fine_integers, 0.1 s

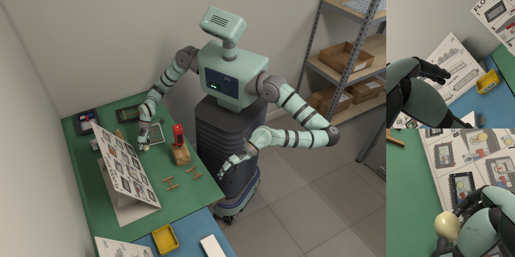R 472 -214 49, 5 4 -100, 96 26 6, 19, tips 14 17 90, 14 61 92, 5 37 56. L 463 267 210, 44 -13 -89, -86 23 -46, 81, tips 13 10 103, 18 -89 104, 3 -89 105. Base. Camera 1069 595 1165, -54 -44 -71, -60 80 -4
47232,-21382,4861,18987,24784,966,1939,1396,1701,9036,1370,6129,9176,522,3672,5551,46294,26680,21017,-17109,22294,-5444,8060,1275,1029,10333,1782,-8899,10427,343,-8949,10525,0,0,0

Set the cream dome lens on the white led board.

45457,-24270,5934,20770,23097,1643,449,1395,1901,9038,1470,5628,8976,523,3673,5596,46298,26680,21015,-17114,22295,-5425,8060,1268,1024,10334,1784,-8896,10429,343,-8945,10527,-6,6,1
